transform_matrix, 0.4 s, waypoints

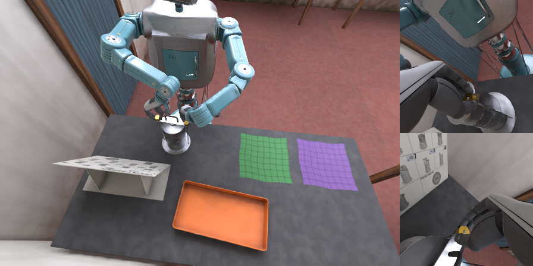R 485 -66 233, 1 10 -100, -5 -99 -10, 16, tips 16 32 124, 21 62 124, 4 63 125. L 493 86 233, -1 -10 -100, 78 63 -7, 16, tips 16 -32 123, 21 -61 125, 4 -64 125. Base. Camera 988 185 965, -51 -4 -86, -10 99 2
right matrix: 0.998 -0.055 0.008 0.485 -0.055 -0.994 0.099 -0.066 0.002 -0.099 -0.995 0.233; gripper: 0.016; thumb: 0.016 0.032 0.124; index: 0.021 0.062 0.124; middle: 0.004 0.063 0.125
left matrix: -0.632 0.775 -0.009 0.493 0.772 0.628 -0.099 0.086 -0.071 -0.070 -0.995 0.233; gripper: 0.016; thumb: 0.016 -0.032 0.123; index: 0.021 -0.061 0.125; middle: 0.004 -0.064 0.125
base: 0.000 0.000 0.000

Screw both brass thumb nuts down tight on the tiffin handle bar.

right matrix: 0.999 -0.048 0.008 0.485 -0.049 -0.993 0.107 -0.065 0.003 -0.107 -0.994 0.239; gripper: 0.018; thumb: 0.016 0.031 0.124; index: 0.021 0.063 0.124; middle: 0.004 0.065 0.125
left matrix: -0.633 0.774 -0.007 0.493 0.771 0.629 -0.099 0.086 -0.072 -0.068 -0.995 0.239; gripper: 0.018; thumb: 0.016 -0.031 0.123; index: 0.021 -0.063 0.125; middle: 0.004 -0.065 0.125
